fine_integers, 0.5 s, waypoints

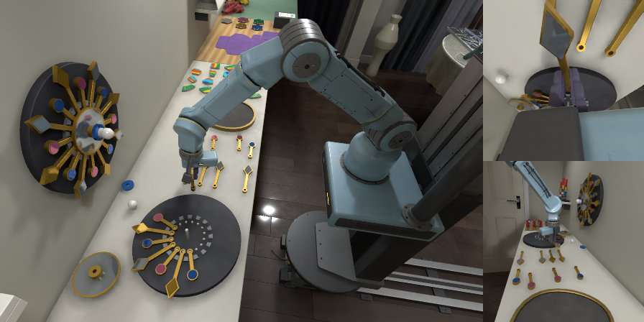R 630 155 868, 8 10 -99, -93 -35 -11, 9. Base. Camera 435 662 1514, 5 -68 -73, -99 -14 6
63006,15517,86761,-24860,17050,-197,873,0,0,0

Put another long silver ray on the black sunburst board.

64604,26460,85994,-28087,12586,1037,0,-9,-4,1
